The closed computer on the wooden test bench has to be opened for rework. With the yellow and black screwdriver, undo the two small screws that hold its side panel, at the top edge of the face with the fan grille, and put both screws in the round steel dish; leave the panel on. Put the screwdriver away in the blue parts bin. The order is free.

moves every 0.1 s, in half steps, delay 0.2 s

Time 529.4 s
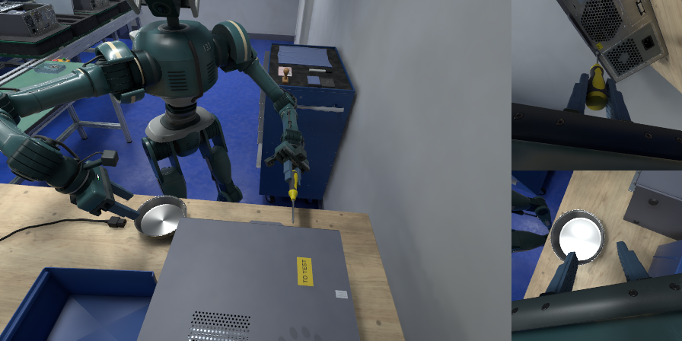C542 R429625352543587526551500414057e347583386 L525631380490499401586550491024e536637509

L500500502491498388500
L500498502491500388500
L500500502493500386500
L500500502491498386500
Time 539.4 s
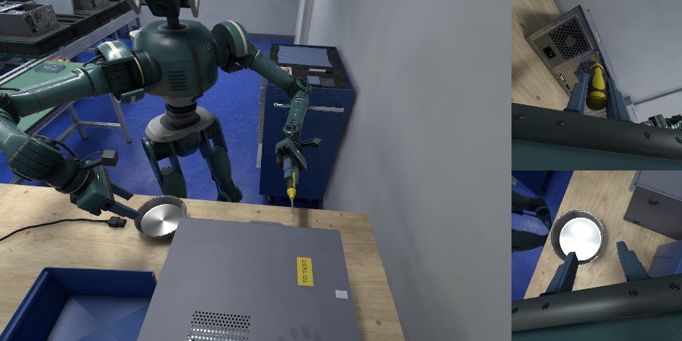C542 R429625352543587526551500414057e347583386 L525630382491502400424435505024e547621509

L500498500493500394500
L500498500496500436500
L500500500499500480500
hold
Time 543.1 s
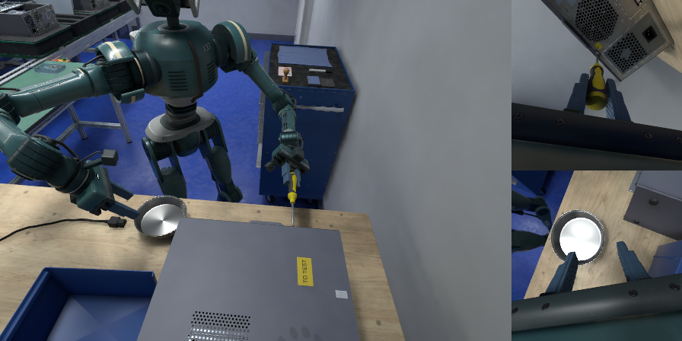C542 R429625352543587526551500414057e347583386 L525630377493499400569572494024e530642506

L500502496505498616500
L500502496505500616500e432536478
L500502496505500616500
L498500496507500616500
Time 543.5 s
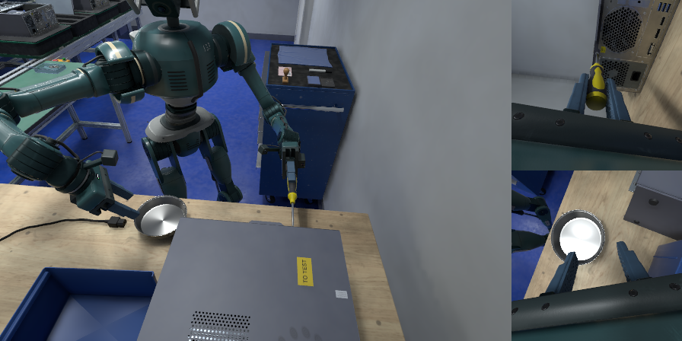C542 R429625352543587526551500414057e347583386 L524630377494501400488599501024e516651503

L498500496507498616500
L498500496507498616500e432512466
L498502496505500616500
L498502496505500616500
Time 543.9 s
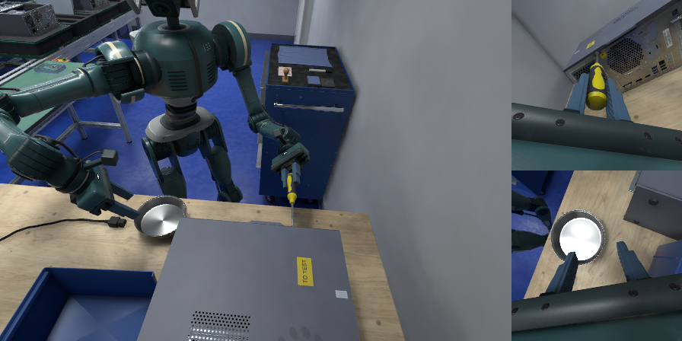C542 R429625352543587526551500414057e347583386 L524630377493503400416554507024e501656496

L498500498507500608500e454498473
L498500506504500568500
L501500516502500524500
L501498514
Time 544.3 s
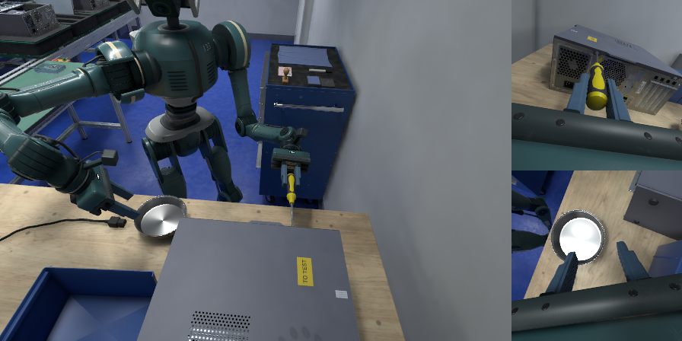C542 R429625352543587526551500414057e347583386 L524630378491503400403477508024e491656491

L500498506500500500500
L500500500
hold
L500498500499500492500
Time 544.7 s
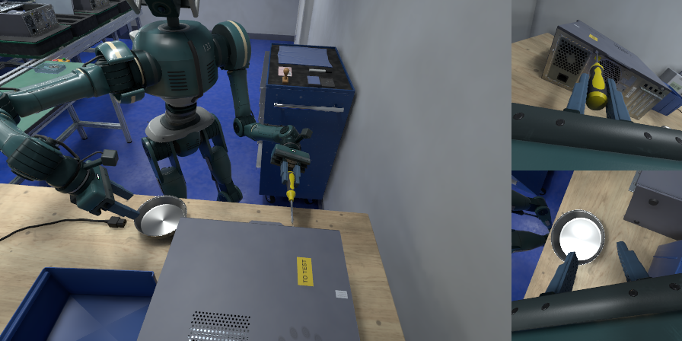C542 R429625352543587526551500414057e347583386 L524630380491503400404473508024e491656492

L500498500497500452500
L502500500492500408500
L502500500491500388500e561500538
L502498500493498386500
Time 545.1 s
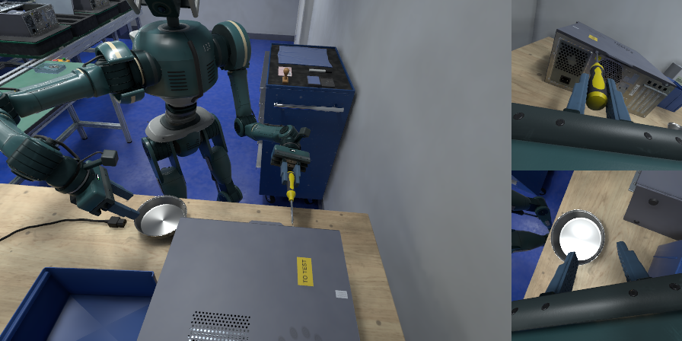C542 R429625352543587526551500414057e347583386 L524630380492503400400498508024e496657495

L502498500493500386500
L500500500493500386500
L502500500491500386500
L500498500491500386500e576466529
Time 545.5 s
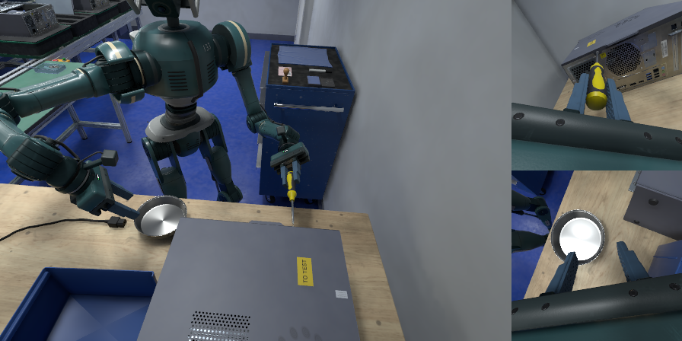C542 R429625352543587526551500414057e347583386 L525630379494502400435576505024e510654502

L502498500493500386500
L502498502493500386500
L500498500493500388500
L498498500493500388500
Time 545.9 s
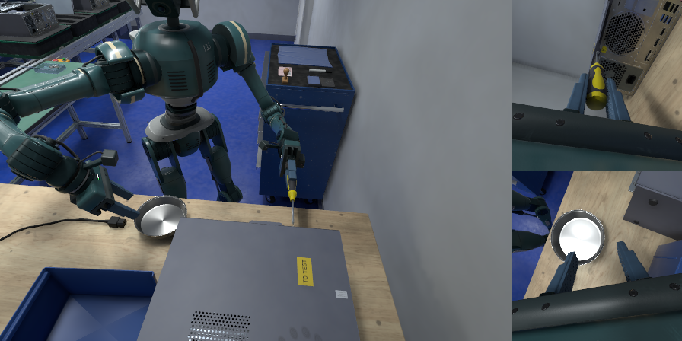C542 R429625352543587526551500414057e347583386 L525630379495499400517598498024e526646508

L500498500491500386500
L500500500491500386500
L500500500493498388500
L500500500493498388500
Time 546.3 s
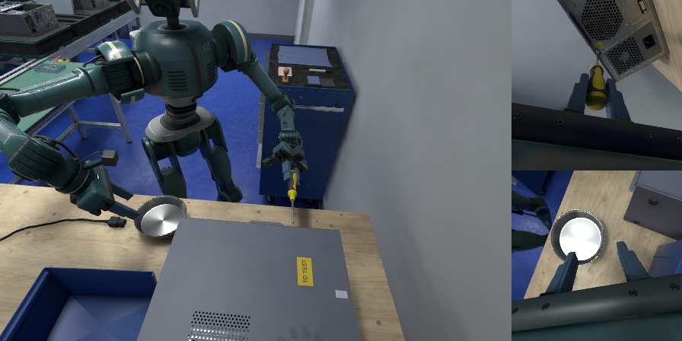C542 R429625352543587526551500414057e347583386 L525630380493497400587549492024e534639509

L498500500493500388500
L498500500493500388500
L500500500491498386500
L500500500491500386500
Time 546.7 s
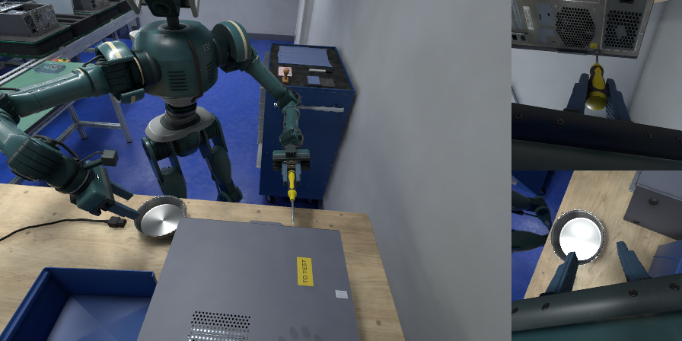C542 R429625352543587526551500414057e347583386 L525630380490498400593465492024e538634509

L500498498491500388500
L500500498493500388500
L500500500493498388500
L498500500491500386500
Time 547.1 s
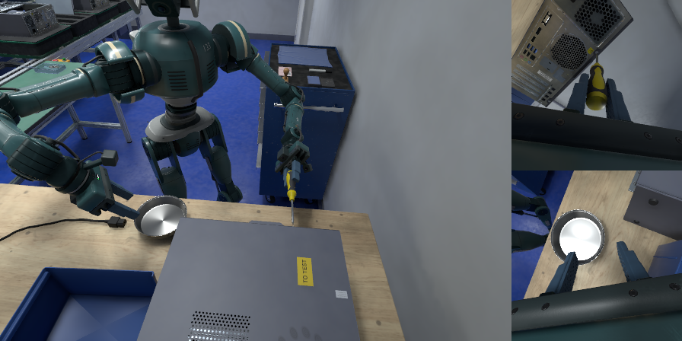C542 R429625352543587526551500414057e347583386 L525630379489499401533406497024e542629508

L498500500491500386500
L500500500491500388500
L500500500491500388500
L500500500491500386500
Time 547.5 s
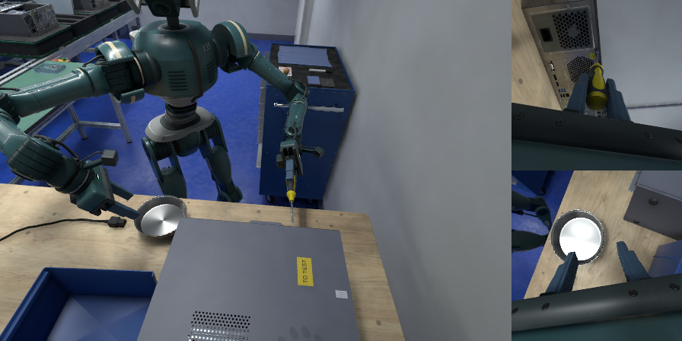C542 R429625352543587526551500414057e347583386 L525630379489502401448415504024e545623508

L502500498491500386500
L502500498491500396500e521438481
L500500496496498436500
L500500494
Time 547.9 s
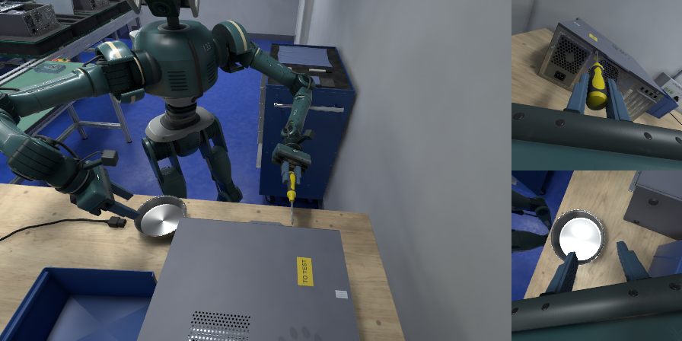C542 R429625352543587526551500414057e347583386 L525630379491503400402485508024e550612505

L497500490
L499500488
L499500492500500500500
hold
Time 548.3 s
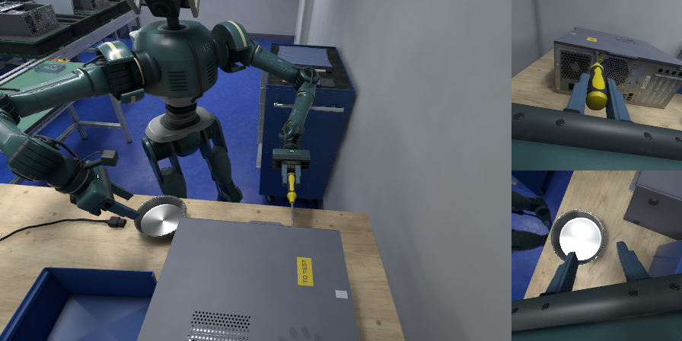C542 R429625352543587526551500414057e347583386 L525630378492503400400503508024e550609502

hold
L500498494505500550500
L500498494508502600500
L498500494509500616500
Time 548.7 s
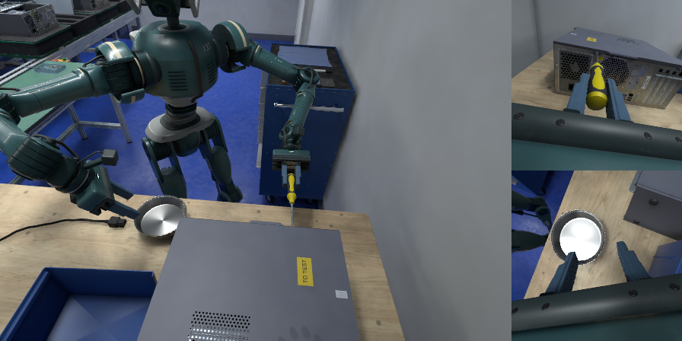C542 R429625352543587526551500414057e347583386 L525630378492503400400499508024e550611503

L498500496509500616500
L498500496509500616500
L498500496508500618500
L498498496510500618500
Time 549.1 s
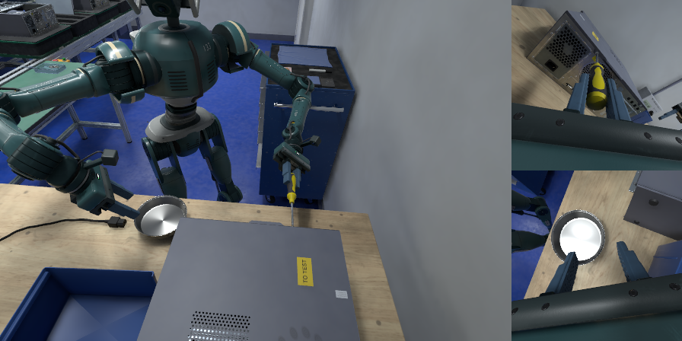C542 R429625352543587526551500414057e347583386 L525630378488502401444417505024e545623506

L498498496509500616500
L498498496507500616500
L500498496508500618500
L500496496510502618500
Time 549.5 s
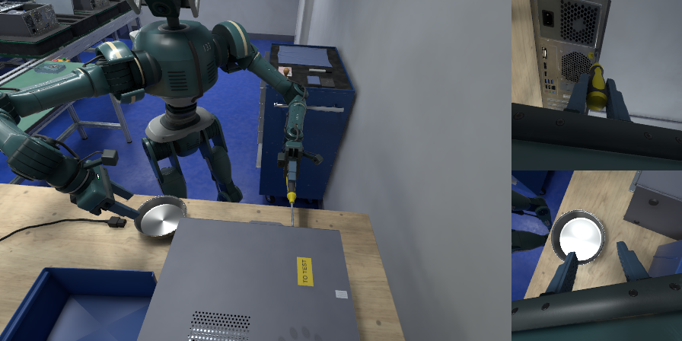C542 R429625352543587526551500414057e347583386 L525630378489499401518402499024e541630507

L500496496507502616500
L500498496507500616500
L500498496508500618500
L500498496508500618500
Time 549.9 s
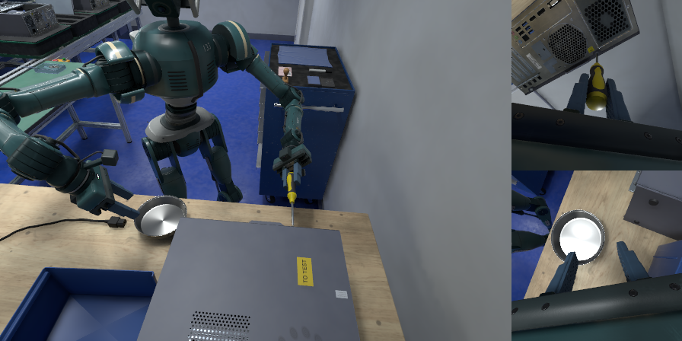C542 R429625352543587526551500414057e347583386 L525630378490497401587451493024e538634507

L500498496508500618500
L500498496505500616500
L500498496505500616500
L500498496506500618500
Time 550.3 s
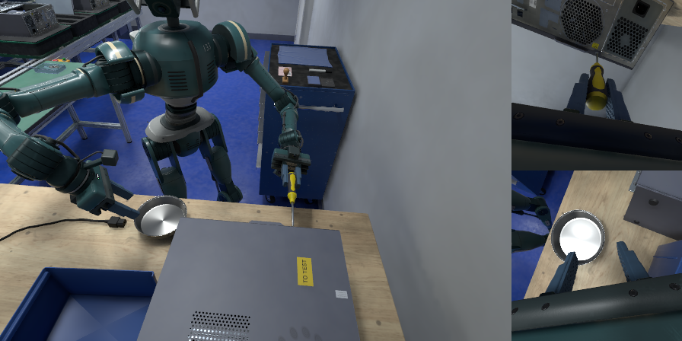C542 R429625352543587526551500414057e347583386 L525630378493498400593536493024e532640507

L500498496506500618500
L500498496505500616500
L500500496505500616500e441534482
L500500496506500618500
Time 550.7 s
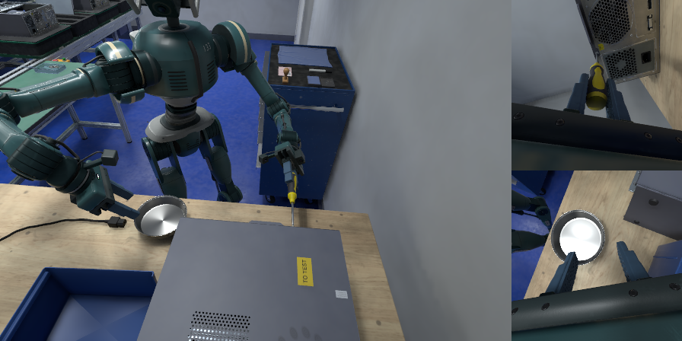C542 R429625352543587526551500414057e347583386 L524630378495500400532595499024e522648505

L498500496506500618500
L498500496506498618500
L498500496506498618500
L498500496505500616500e438510466
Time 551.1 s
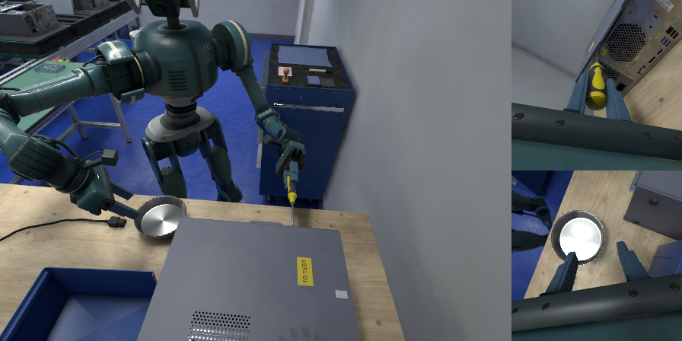C542 R429625352543587526551500414057e347583386 L524630378494503400447585505024e507655499

L498500496505500616500
L498500496508500618500
L498500498507500610500e456496471
L498500502502500568500
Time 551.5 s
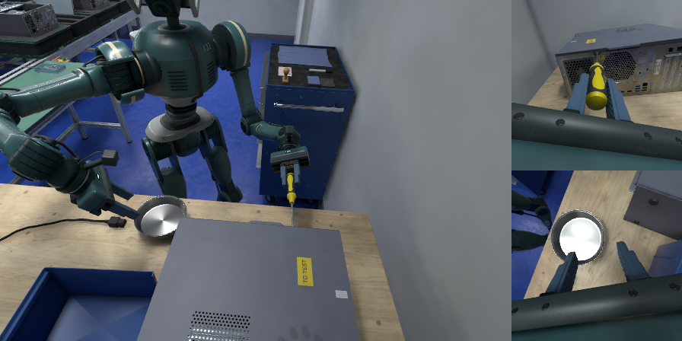C542 R429625352543587526551500414057e347583386 L524629378492504400401514508024e493656491

L500500506500500524500
L501500512
L501500516
L503500518
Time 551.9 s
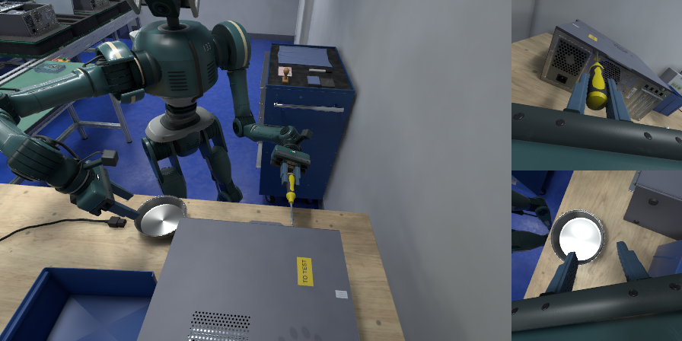C542 R429625352543587526551500414057e347583386 L524629378491503400404473508024e490656491

L503500520
L501500522
L501498522
hold
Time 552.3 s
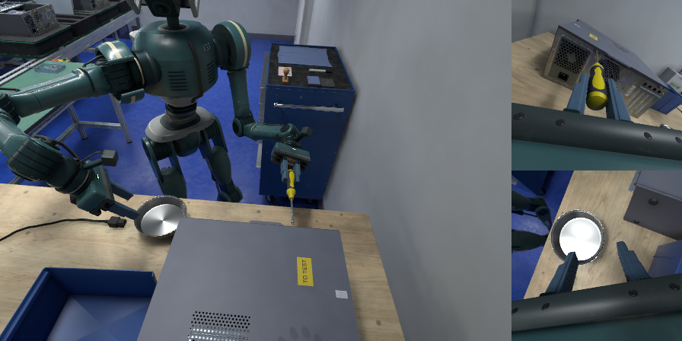C542 R429625352543587526551500414057e347583386 L525629383491503400404473508024e490657494

L500500504
hold
L500500500
L498500500500502494500
L482494503501506456500
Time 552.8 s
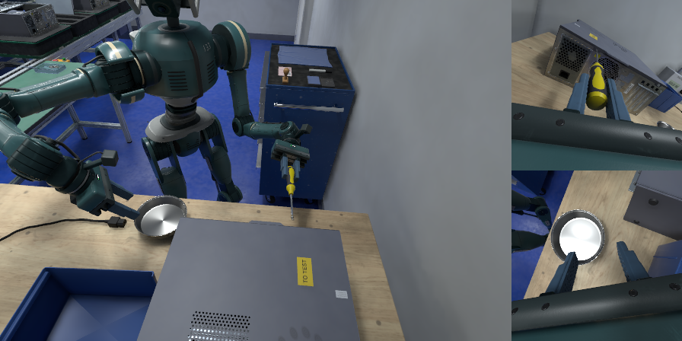C542 R429625352543587526551500414057e347583386 L525629385491503400404473508024e490658495

L466490508503512416500e548502531
L457488511499518398500e562498536
L455488511499522396500e566492532
L454486509497524396500e568484526
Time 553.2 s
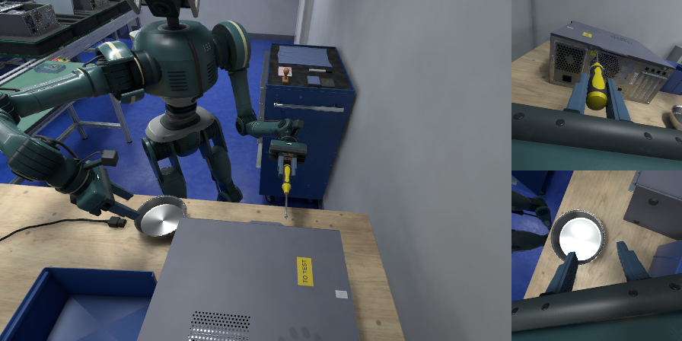C542 R429625352543587526551500414057e347583386 L520628386487509401402515514024e498658500

L452488509496526398500e570478522
L452490509494530398500
L452490509492532400500
L450490507490536400500
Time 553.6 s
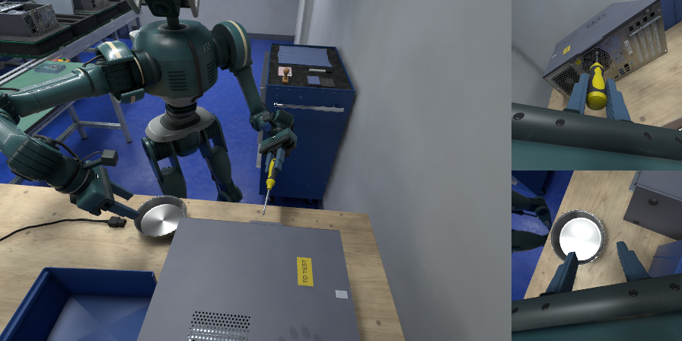C542 R429625352543587526551500414057e347583386 L509626389479520404447580528024e514653505

L450492507488538401500
L450494505486540403500
L450494505484544403500
L450496505482548405500
